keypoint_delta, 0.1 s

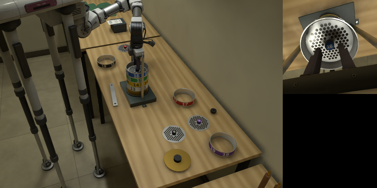R -23 828 1226, 0 100 0, 32 0 -95, 36. Base. Camera 1034, 0 65 76, 100 0 0

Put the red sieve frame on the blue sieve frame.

R506472505506500501496500498 B500500500
